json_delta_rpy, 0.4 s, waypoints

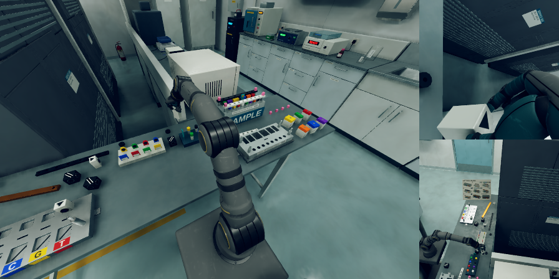R 655 -5 158, 23 -28 -93, 77 63 0, 17, tips 13 18 104, 13 58 105, 5 38 53. Base. Camera 12 122 583, 62 -31 -72, -45 -89 0

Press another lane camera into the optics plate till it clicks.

{"arm": {"position": {"x": -16.1, "y": -7.0, "z": 64.1}, "rotation": {"roll": -0.1, "pitch": -0.4, "yaw": -28.5}, "grip": 0.02, "thumb": {"thumb_x": 2.8, "thumb_y": 30.7, "thumb_z": -11.4}, "index": {"index_x": 4.2, "index_y": -28.8, "index_z": -12.3}, "middle": {"middle_x": 0.0, "middle_y": -0.4, "middle_z": 0.2}}}
